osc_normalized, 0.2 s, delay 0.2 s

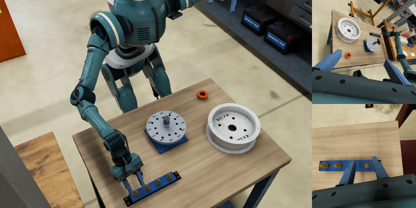R 615 -514 88, 55 -1 -84, -2 -100 0, 42. L 326 237 428, 49 -64 -59, -49 -76 43, 110. Base. Camera 1050 -805 1137, -50 44 -75, 66 75 0

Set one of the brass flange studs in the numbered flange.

[0.000, 0.000, 0.000, 0.000, 0.000, 0.000, 0.23, 0.000, 0.000, 0.000, 0.000, 0.000, 0.000, -1.00, 0.000, 0.000, 0.000]
